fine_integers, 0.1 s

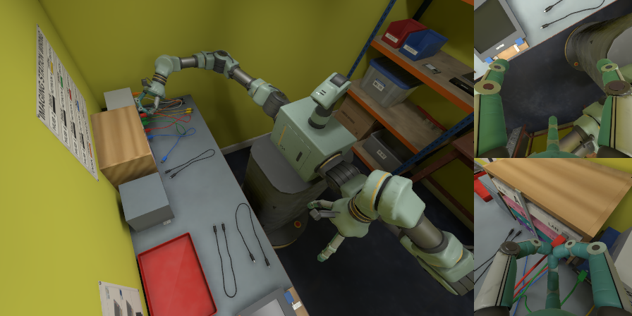R 576 -459 988, 65 52 -56, 31 -85 -43, 3, tips 0 -10 134, 6 5 129, -9 6 136. L 270 334 1126, 0 0 -100, 0 -100 0, 142, tips 0 82 147, 71 -41 147, -71 -41 147. Base. Camera 630 328 1714, -34 -45 -82, -86 49 9
57573,-45920,98786,-23713,-1567,-10390,284,0,-952,13406,609,533,12889,-908,557,13555,26975,33358,112587,-31382,-4,-16,14210,0,8201,14657,7108,-4106,14653,-7106,-4104,14654,0,0,0

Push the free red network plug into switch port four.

57701,-45847,98781,-25688,-2755,-10513,0,0,-530,13144,828,486,13101,-201,115,13066,27021,33362,112578,-31387,-4,-17,14210,0,8202,14656,7110,-4106,14652,-7110,-4106,14652,-3,1,2
